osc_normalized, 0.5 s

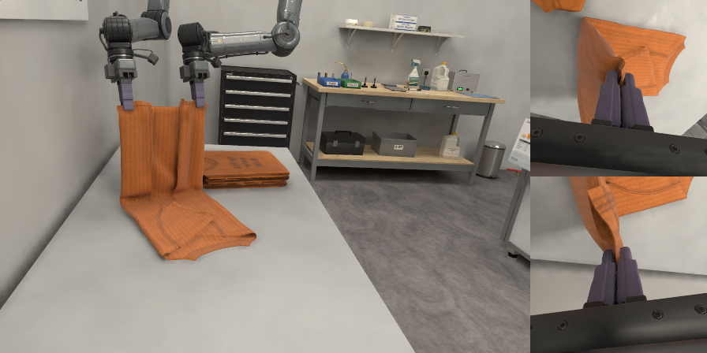R 602 -104 1106, 22 22 -95, 66 68 31, 6. L 444 49 1106, 21 22 -95, 66 69 31, 6. Base. Camera 1630 483 1344, -92 -16 -35, -20 98 8

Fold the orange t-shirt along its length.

[-0.111, -0.113, -0.001, -0.002, 0.002, -0.078, 0.88, -0.059, -0.060, -0.002, 0.000, 0.000, -0.098, 0.84, 0.069, -0.088, 0.081]
